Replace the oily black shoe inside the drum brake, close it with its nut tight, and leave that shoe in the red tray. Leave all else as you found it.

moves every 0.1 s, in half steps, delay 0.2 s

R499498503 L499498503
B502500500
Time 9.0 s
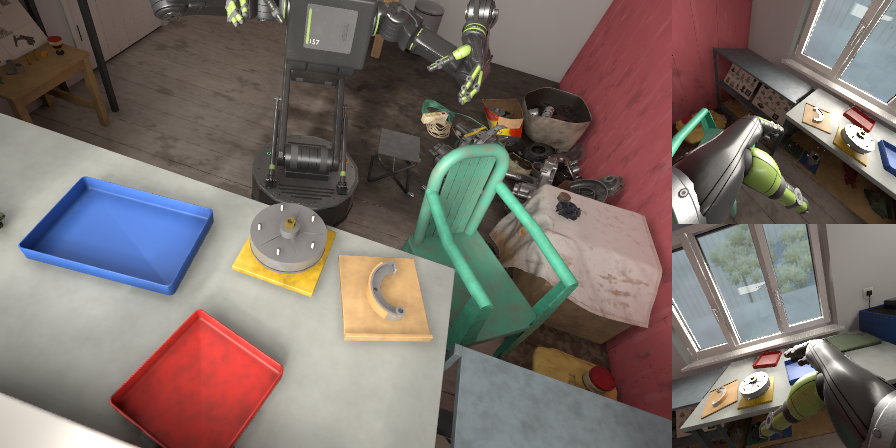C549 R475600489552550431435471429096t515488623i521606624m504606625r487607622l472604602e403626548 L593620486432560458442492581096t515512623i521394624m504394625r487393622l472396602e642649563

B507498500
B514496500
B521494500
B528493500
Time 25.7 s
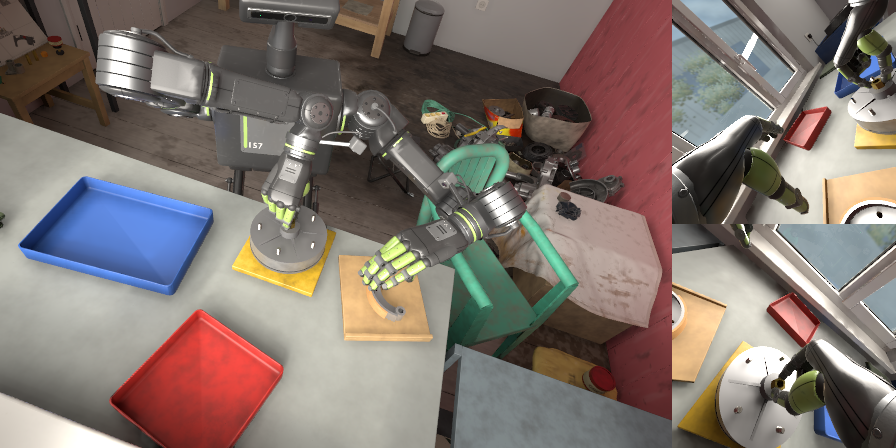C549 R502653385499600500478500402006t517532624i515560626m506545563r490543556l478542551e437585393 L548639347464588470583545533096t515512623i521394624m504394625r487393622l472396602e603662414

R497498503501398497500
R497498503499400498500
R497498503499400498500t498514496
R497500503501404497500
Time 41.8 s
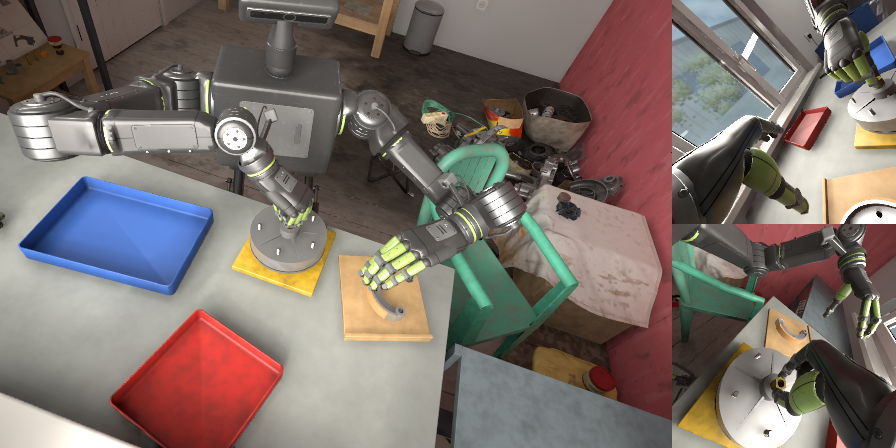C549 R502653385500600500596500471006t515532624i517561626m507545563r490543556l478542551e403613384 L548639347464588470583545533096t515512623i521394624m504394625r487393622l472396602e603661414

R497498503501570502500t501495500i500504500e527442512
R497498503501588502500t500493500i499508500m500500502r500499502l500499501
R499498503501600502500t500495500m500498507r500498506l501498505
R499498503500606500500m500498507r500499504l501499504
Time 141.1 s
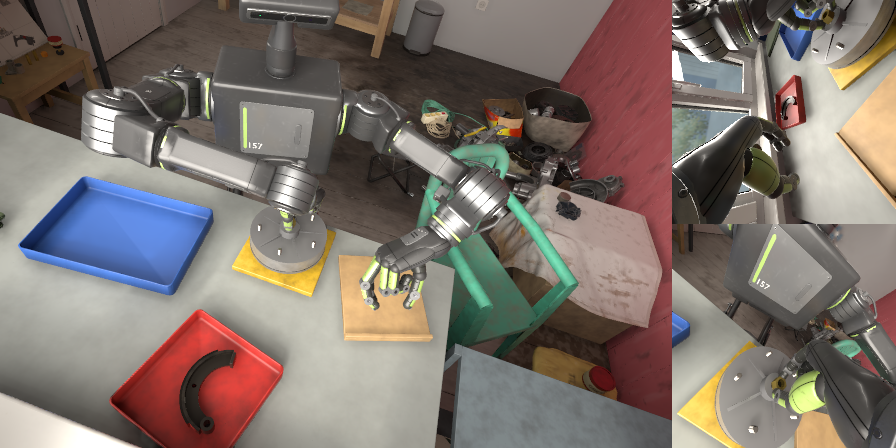C549 R502654385500600500526500597006t515532624i515561625m507545563r490543556l478541551e431603382 L548639335502584446600500504042t515482625i524425625m507424625r490460566l478461560e604639409

R498496501499586498500
R498496501499562498500
R498496501499534498500
hold
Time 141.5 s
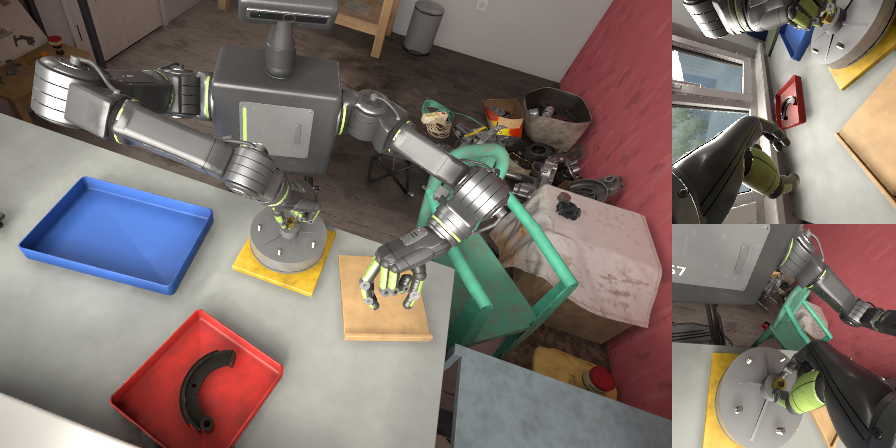C549 R502654385500600500581500559006t515532624i515561625m507545563r490543556l478541551e415597388 L548639335502584446600500504042t515482625i524425625m507424625r490460566l478461560e604639409

hold
hold
Rt501511497i502489497
R499496503500496500500t500504499i501496499
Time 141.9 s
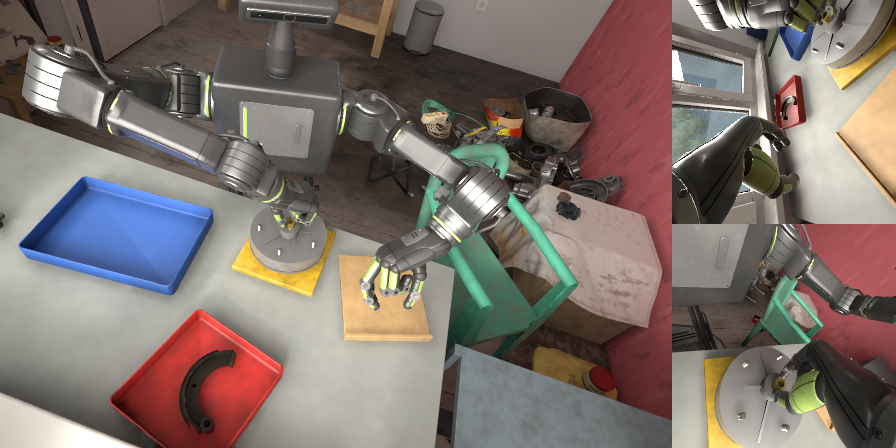C549 R502654385500600500586500551006t515532624i515561625m507545563r490543556l478541551e412594390 L548639334502584446600500504042t515482625i524425625m507424625r490460566l478461560e604639409

R499496503500476500500t500499500i500501500
R499498503500452500500t500497500i500503500
R499498503500424500500t500495500i500505500
R499500503500404500500t500493500i500507500m500500502r500499502l501498502
R499500503500394500500t500495500i500505500m500498507r500498506l501498505
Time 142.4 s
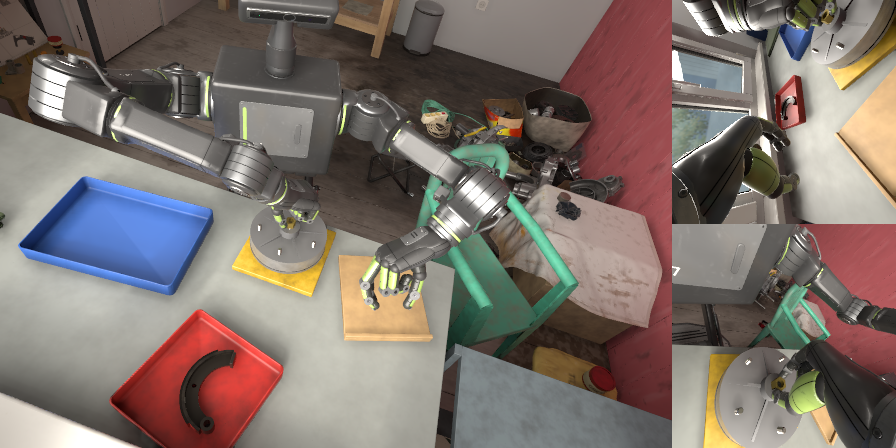C549 R502653385500600500576500565009t515530625i516563625m507545563r490543556l478541551e415597387 L548639335502584446600500504042t515482625i524425625m507424625r490460566l478461560e604639409

R497500505498392501500m500498508r500498504l501498505
R497500505498388501500m500499507r500497504l500499503e597516496
R497500503498390501500m499501505r500499505l500500502
R497500503498390501500i499500500l500500502
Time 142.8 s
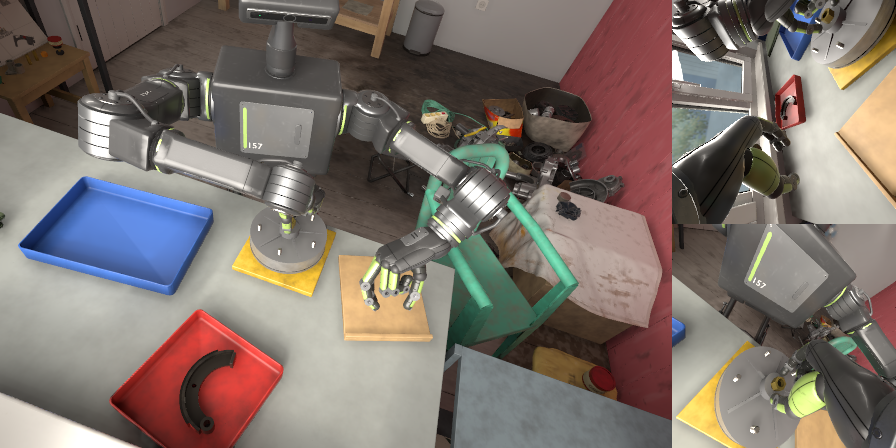C549 R502653385501600500511500599017t515524624i516569625m507543569r490541560l479539555e432605381 L548639334502584446600500504042t515482625i524425625m507424625r490460566l478461560e604639409

R497498503498390501500e574468527
R497498503498390501500m500500501r500500502l500500502e564428549
R496496501496390501500r500500501e548426552
R496498501498390501500m500500501l500500502e529454537
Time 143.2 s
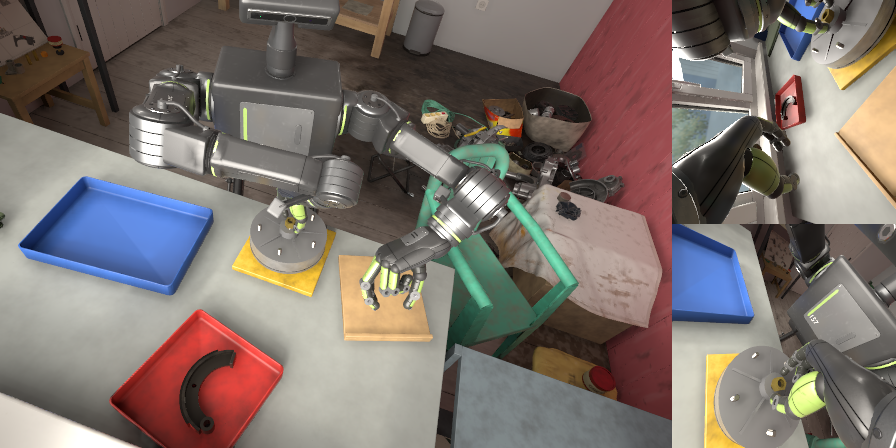C549 R502654385501600501435500576018t515524624i515570625m506544573r490540565l479539558e449604383 L548639334502584446600500504042t515482625i524425625m507424625r490460566l478461560e604639409

R496498501500392500500
R496500501500390500500
R496498501497392499500e478484503
R498498501497392499500
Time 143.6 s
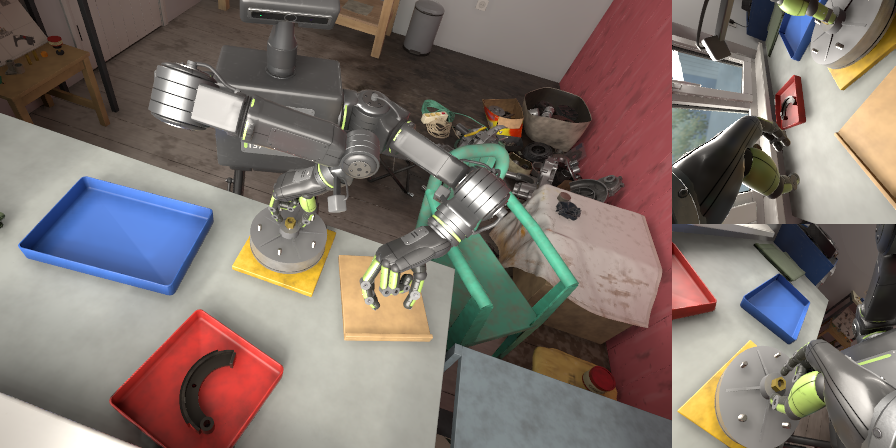C549 R502654385500600500400500506017t515524624i515570625m506543574r490540566l478539560e455593391 L548639335502584446600500504042t515482625i524425625m507424625r490460566l478461560e604639409

R499498503500392500500
R498498501500392500500e442472508
R498496501499392498500e428454523
R497496503499390498500
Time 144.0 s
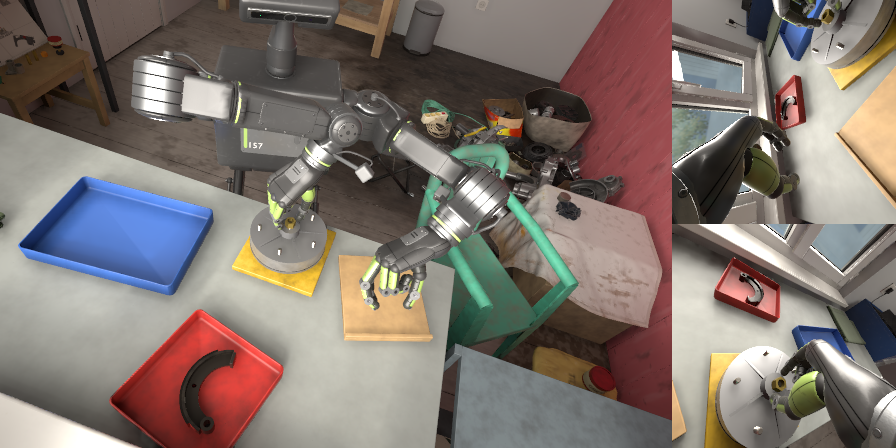C549 R502654385500600500427500432018t515524624i515570625m506543574r490540566l478539560e447591390 L548639335502584446600500504042t515482625i524425625m507424625r490460566l478461560e604639409

R497498503499392498500
R498498501499392498500
R500498500499392498500
R498498501499394498500
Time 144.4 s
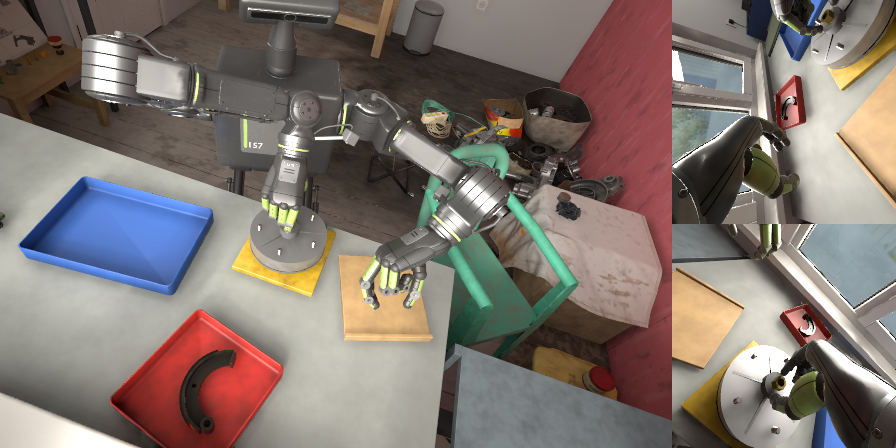C549 R502654385500600500498500400018t515524624i515570625m506543574r490540566l478539560e429588391 L548639335502584446600500504042t515482625i524425625m507424625r490460566l478461560e604639409

R498498501499398498500
R498498501499408498500
R498498501499420498500
R499498498499452498500
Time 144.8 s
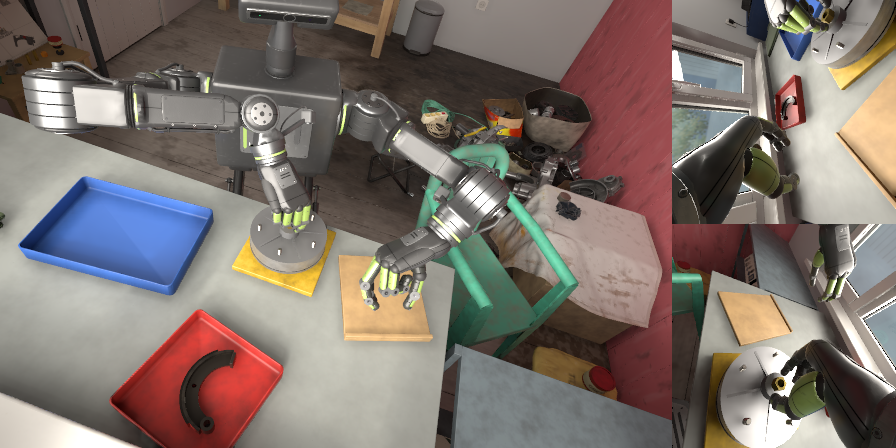C549 R502654385499600500569500428018t515524624i515570625m506543574r490540566l478539560e409602386 L548639334502584446600500504042t515482625i524425625m507424625r490460566l478461560e604639409

R500498500501482497500
hold
R497498503500500500500
Rt500505500i500495500
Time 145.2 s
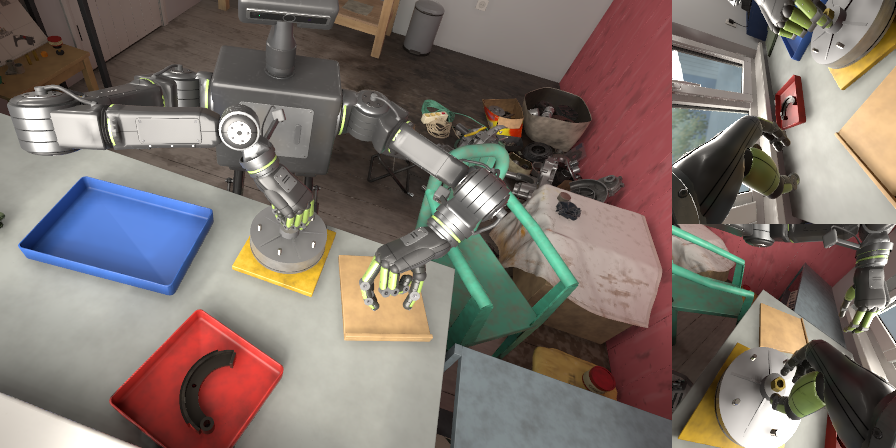C549 R502653385500600500591500459018t515524624i515570625m506543574r490540566l478539560e404610385 L548639334502584446600500504042t515482625i524425625m507424625r490460566l478461560e604639409

hold
R498500501500498500500t500505500i500494500
Rt500505500i501494500
R499498503500500500500t500504500i501494500
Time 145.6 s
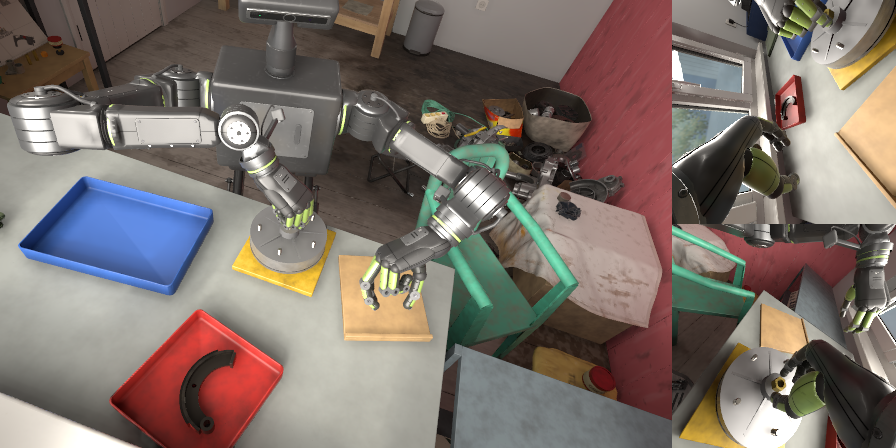C549 R502653385500600500591500459013t515527624i515567626m506543574r490540566l478539560e403610385 L548639335502584446600500504042t515482625i524425625m507424625r490460566l478461560e604639409

R499496503500502500500t500504500i501494500
R499498503500506500500t500503499i500496499
R499498503500522500500t501508498i501491497m500500498r500500498l501500498
R497498503500542500500t501514496i502487495m500500497r500500497
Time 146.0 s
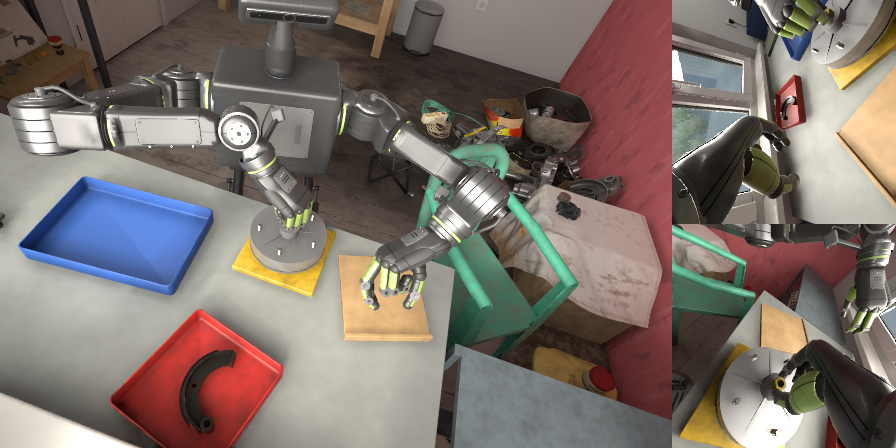C549 R502654385500600500592500460007t515531625i516562626m506543574r490540566l478539560e403610385 L548639334502584446600500504042t515482625i524425625m507424625r490460566l478461560e604639409

R497498503501568502500t502515495i502486495l501501497
R497498503501590502500t502515495i502485495m500500497r500500497l501500497e561430512
R497498503501602502500i502484495m500500497r500500497l501500497
R497498503501606502500m500500497r500500497l500500498
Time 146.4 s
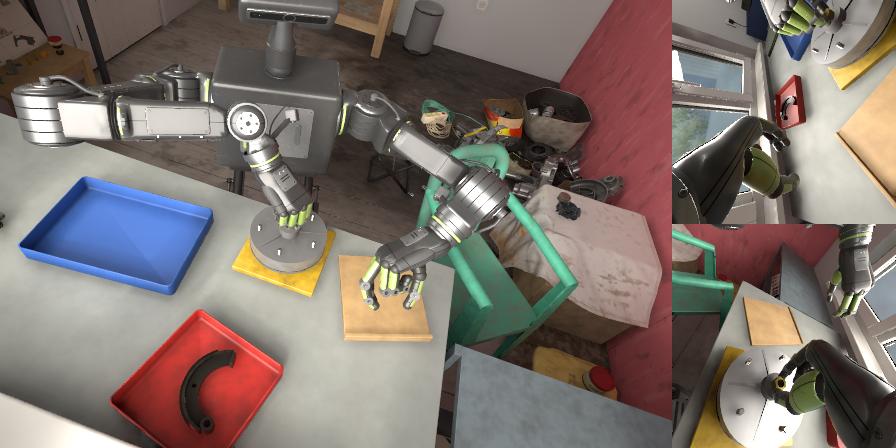C549 R502654385500600500575501434005t514532624i516561626m506544572r490540563l479539558e407604386 L548639334502584446600500504042t515482625i524425625m507424625r490460566l478461560e604639409

R499498503501608502500m500500497r500500497l500500498e605442521
R497498503501608502500
R497498503499608503500t503515496m500500497r500501497l500501498
R497498503501608502500
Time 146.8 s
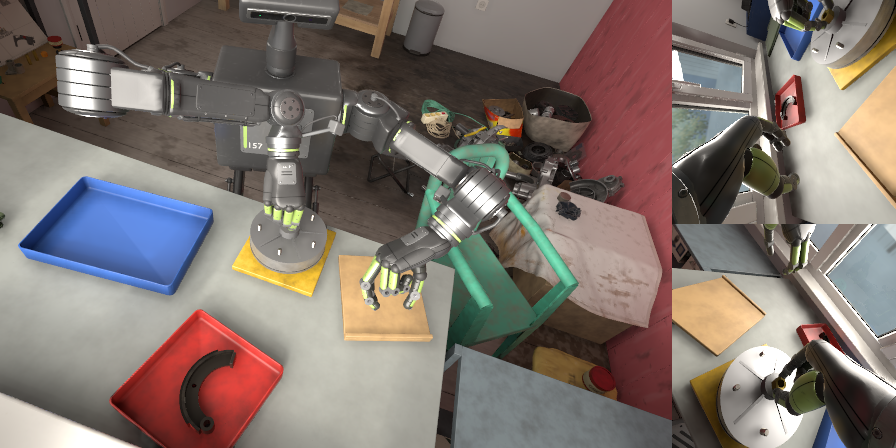C549 R502654385500600501508501400005t514532624i515561626m506544568r490540560l479539555e426590389 L548639335502584446600500504042t515482625i524425625m507424625r490460566l478461560e604639409

R499498503501608502500m500500497l500501498e582490520
R499500503501606502500
R499498503500606500500m500501498r499501499l500501499e556522497
R499500503500608500500e541538485
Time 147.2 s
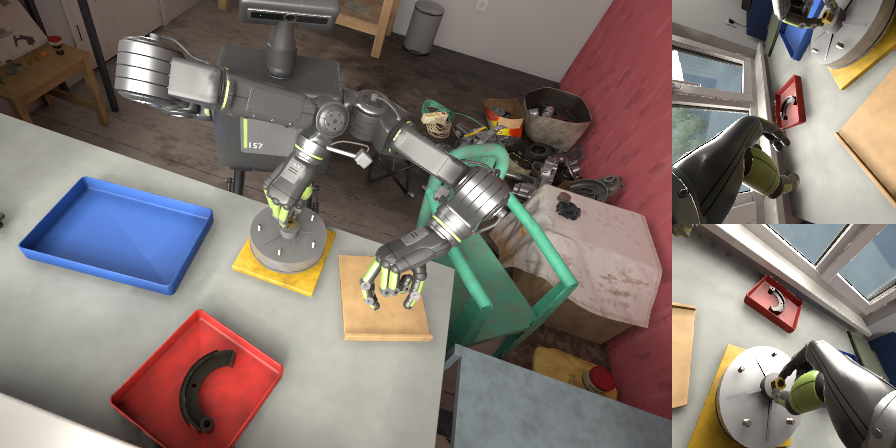C549 R502654385500600500434500425005t515532625i516560626m506544565r490541557l479540552e446586393 L548639334502584446600500504042t515482625i524425625m507424625r490460566l478461560e604639409

R499500503500608500500e530540482
R499498503500606500500m500500499r500502499l500501499
R499498503502606499500e503528482
R499500503502606499500e486542469
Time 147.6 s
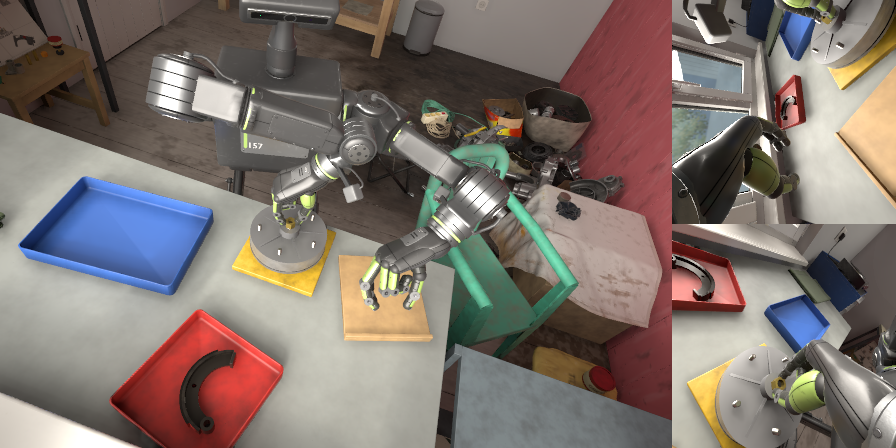C549 R502654385500600500400500494006t515532625i515560626m506545563r490541557l478541551e455592392 L548639334502584446600500504042t515482625i524425625m507424625r490460566l478461560e604639409

R498500501500606500500e467560456
R498498501500606500500e453554458
R498498501501584502500e455538472
R499498503500556500500
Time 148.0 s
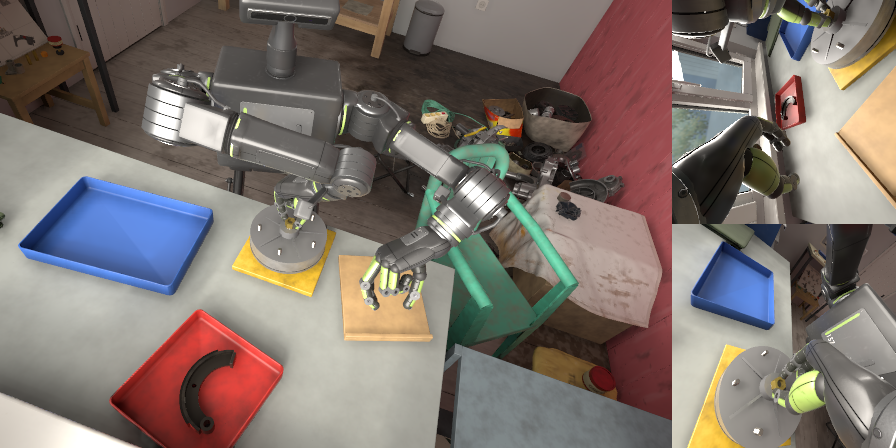C549 R502654386500600500426500567006t515532625i515560626m506545563r490543556l478542551e451601385 L548639335502584446600500504042t515482625i524425625m507424625r490460566l478461560e604639409

R499498503500530500500
hold
hold
R501498502499512498500
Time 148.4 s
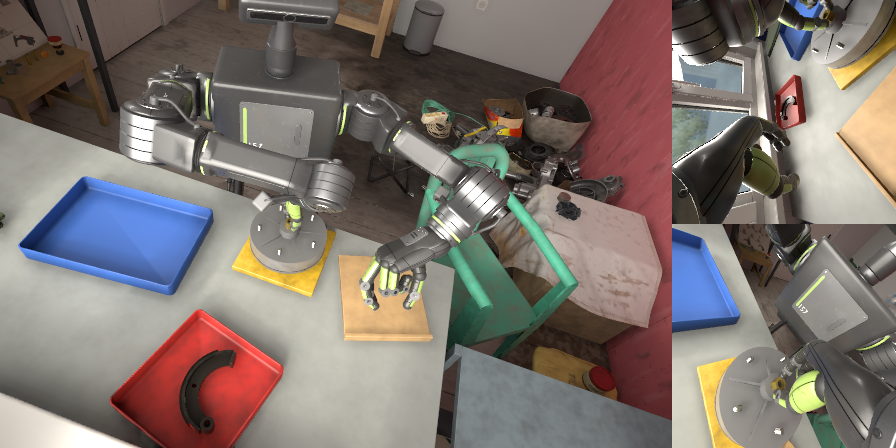C549 R502654385500600500463500593006t513532625i516560626m506545563r490543556l478542551e444605382 L548639334502584446600500504042t515482625i524425625m507424625r490460566l478461560e604639409

R501498502499524498500t506525491i504477490m500500501r500500501l501499501
R501498502500528500500t508535483i507467482
R503498501500528500500t508536483i507466482
R503498501500530500500t509537482i507466481r500500499
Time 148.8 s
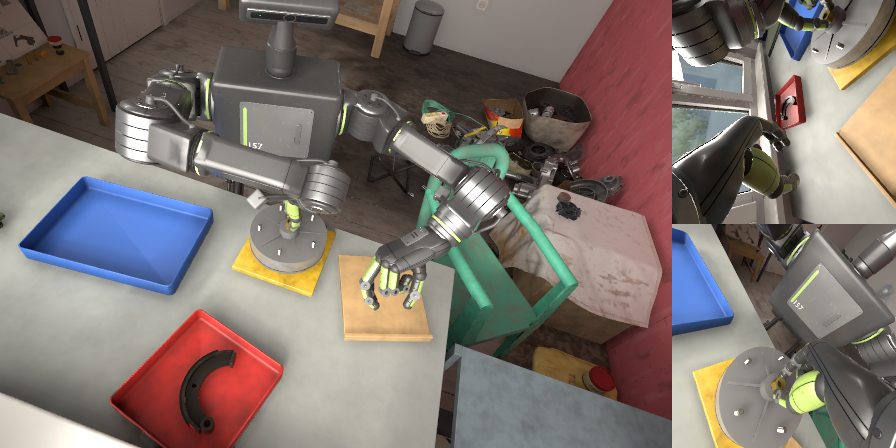C549 R502654386500600500471500596006t513532625i516560626m506545563r490543556l478542551e442605382 L548639335502584446600500504042t515482625i524425625m507424625r490460566l478461560e604639409

R503496501499530498500m500500499
R503496501499528498500i507466482l500501499
R504498501499526498500
R504498501499522498500
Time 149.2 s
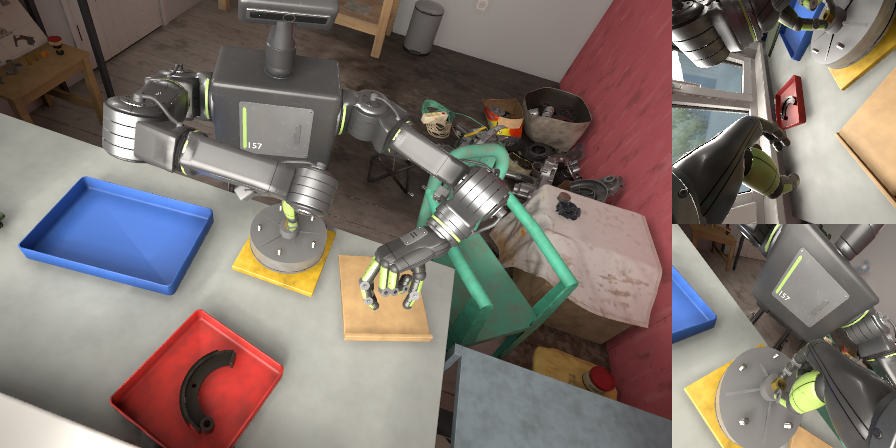C549 R502654386499600500491500600005t512533624i516560625m506545563r490543556l478541551e438605381 L548639335502584446600500504042t515482625i524425625m507424625r490460566l478461560e604639409

R504496501499520498500
R506496500499520498500t512537482
R506496500499520498500
R504496499499518498500
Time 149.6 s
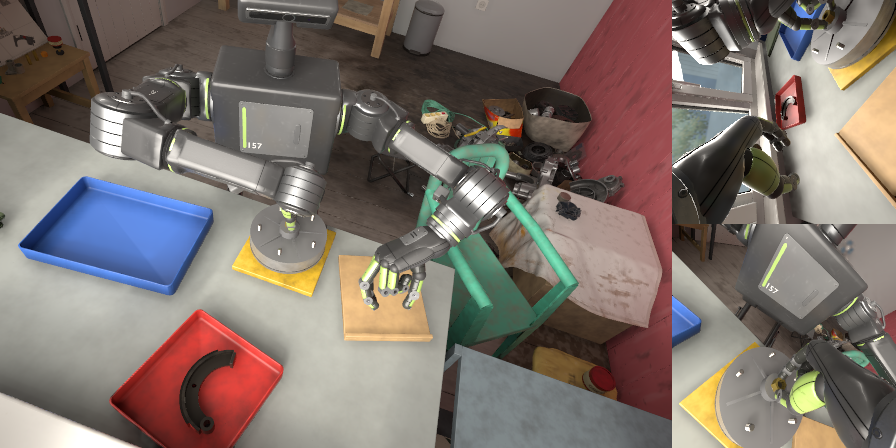C549 R502654386499600500508500600004t511533624i516559625m506545563r490543556l478542551e434604382 L548639335502584446600500504042t515482625i524425625m507424625r490460566l478461560e604639409

R504496499499518498500
R504496499499516498500
R504496499499514498500
R506496498499512498500t514537482
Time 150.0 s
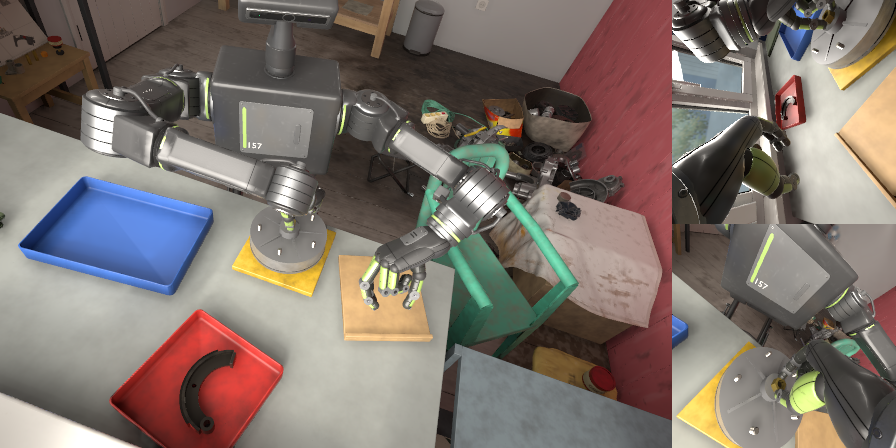C549 R502654386499600500520500598004t511533624i517560626m506545563r490543556l478542551e431603382 L548639335502584446600500504042t515482625i524425625m507424625r490460566l478461560e604639409

R506496498499510498500
hold
Rt516537481
hold
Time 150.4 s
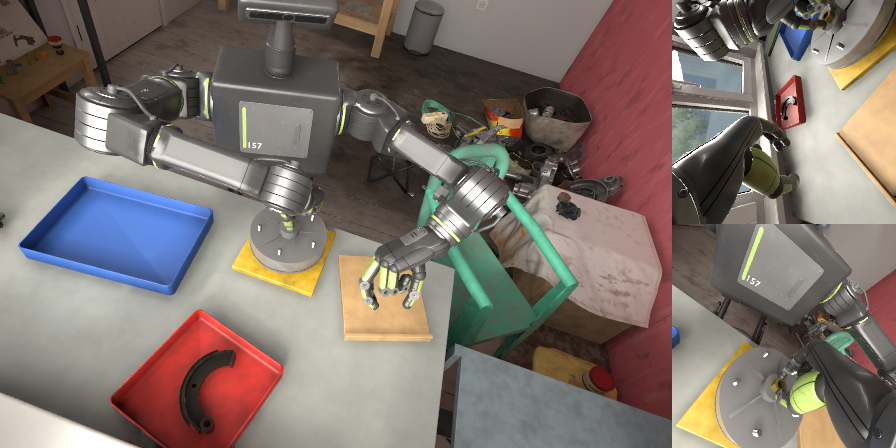C549 R502654386500600501527499596004t510533624i517560626m506545563r490543556l478542551e429603382 L548639335502584446600500504042t515482625i524425625m507424625r490460566l478461560e604639409

hold
Rt509520493i502482493
Rt499500500i500499500
Rt500498500i500502500
Rt500496500i499503500
R498498501498502501500t501490500i499508499m500499503r500499502l500499501
Rt503492500i499509499m500499507r500497503l501497503
